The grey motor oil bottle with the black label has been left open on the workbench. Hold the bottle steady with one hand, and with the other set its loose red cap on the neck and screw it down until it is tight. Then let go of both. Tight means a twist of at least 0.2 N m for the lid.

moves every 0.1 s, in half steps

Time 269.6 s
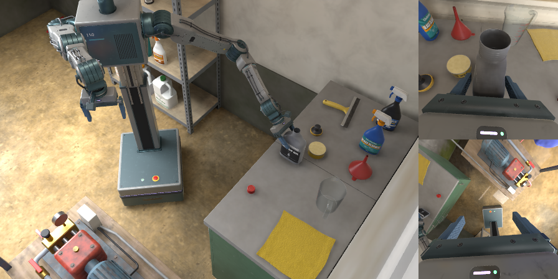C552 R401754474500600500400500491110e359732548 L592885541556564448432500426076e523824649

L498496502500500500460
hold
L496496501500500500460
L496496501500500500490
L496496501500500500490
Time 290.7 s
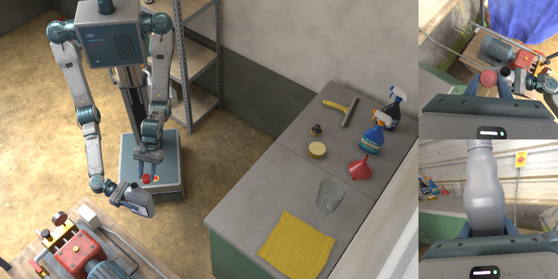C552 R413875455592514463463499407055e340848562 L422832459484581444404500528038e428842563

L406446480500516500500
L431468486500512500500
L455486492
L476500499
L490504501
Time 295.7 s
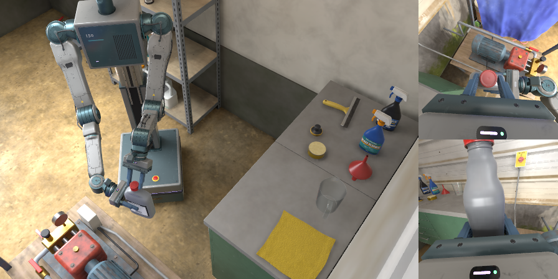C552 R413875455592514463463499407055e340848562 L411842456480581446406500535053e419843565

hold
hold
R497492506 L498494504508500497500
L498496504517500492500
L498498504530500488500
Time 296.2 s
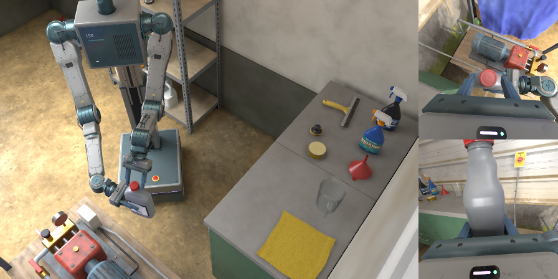C552 R413875455592514462462499407055e340849563 L411842456481584449406500535058e419841563

L499502506540500485500
L499500506546500484500
L499500508551500482500
L499498508551500480500
L499496508549500480500
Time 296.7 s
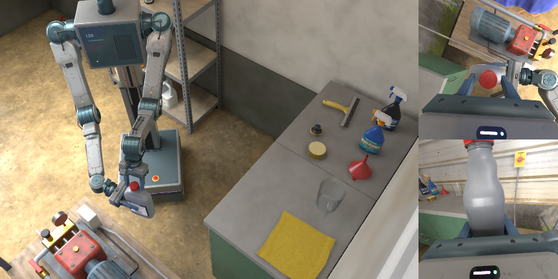C552 R413875455592514462462500407055e340849563 L411843456491597476406500535058e419827553

L501496508542500483500
L501494508536492486500
L501494508525456495500
L501494508512414499500
L501496508504380500500
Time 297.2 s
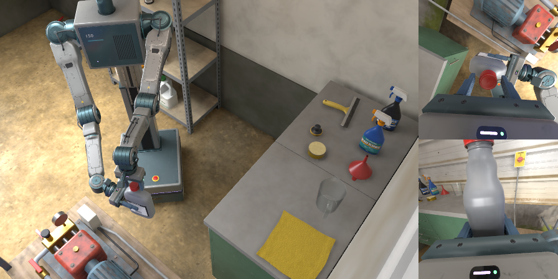C552 R413875455592514462462500407055e340849563 L411843456499600499402500518058e419811546

L501496506502364500500
L499494506500358500500
L500494504500356502500
L500496504500354502500
L499496506500354502500
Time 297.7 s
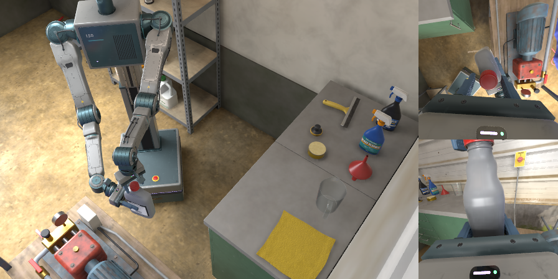C552 R413875455592514462462500407055e340849563 L411843457500600499428499431058e419811545

L499496506500354502500
L499494506500356500500
L499494506500356500500
L499494506500354500500
L499496506500354502500
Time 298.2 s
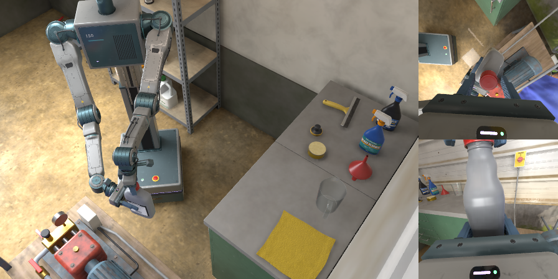C552 R413875455592514462462500407055e340849563 L411843457500600500518500402058e419811545

L499496506500354502500
L499496506500354502500
L499496506500362500500
L499496506500398500500
hold
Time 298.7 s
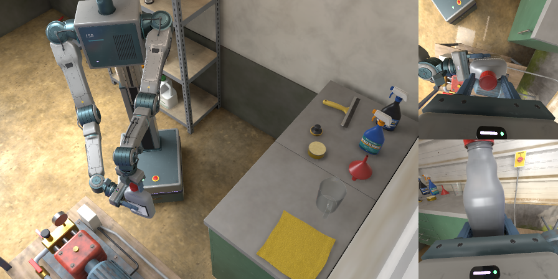C552 R413875455592514462462500407055e340849563 L411843457500600500590500456058e419811545

hold
L499494506498492500460
L499494506498498500460
L499496506500500500460
L499496506500500500500
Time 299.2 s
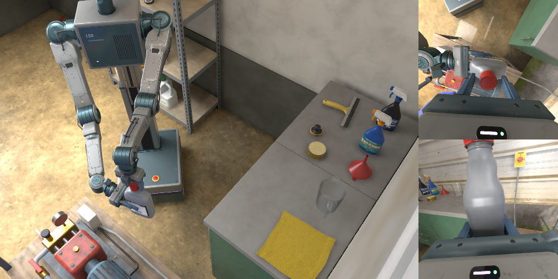C552 R413875455592514462462500407055e340849563 L411843457500600499594500466058e419811545

hold
L500496504500500500460
L500494504500500500490
L500494504500500500490
L499494506498500500490
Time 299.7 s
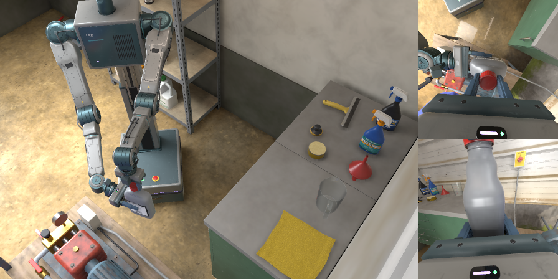C552 R413875455592514462462500407055e340849563 L411843456500600500594500465038e419811545

hold
hold
hold
hold
hold
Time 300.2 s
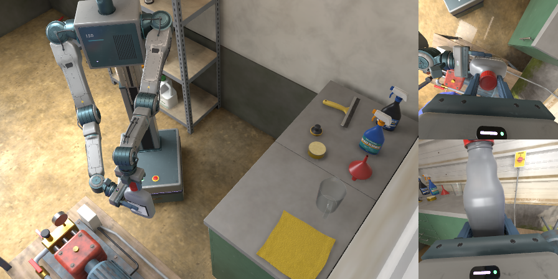C552 R413875455592514462462499407055e340849563 L411843457500600499594500465038e419811545

hold
L500496504500532500500
L500496504500568500500
L499496506500606498500
L499496506498630498500
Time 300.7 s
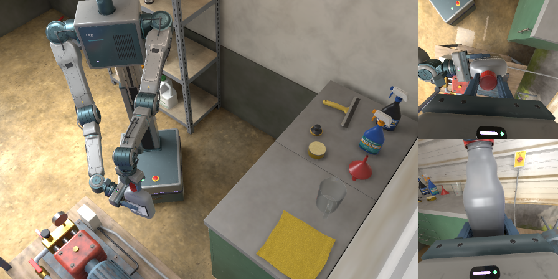C552 R413875455592514462462500408055e340849563 L411844456500600500581500441038e419811545

L499496506498644500500
L499496506500650500500
L499496506500652500500
L499494506500652500500
L499496506500652500500
